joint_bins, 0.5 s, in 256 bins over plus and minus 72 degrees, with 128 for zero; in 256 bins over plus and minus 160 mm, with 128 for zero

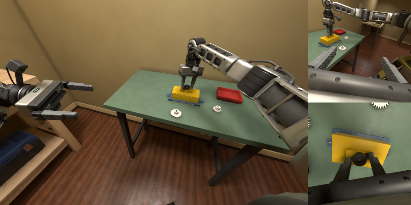R joints 81 37 -67 49 -107 98 -159, 583 -352 88, 0 0 -100, 19 98 0, 44. L joints 41 36 -22 92 -54 86 -64, 429 110 214, -21 -97 -15, -97 22 -5, 110. Torso joints 342. Camera 121 -24 424, 73 -21 -65, -28 -96 0

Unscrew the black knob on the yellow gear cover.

127 128 132 128 125 130 223 101 128 128 128 128 128 128 128 255 128
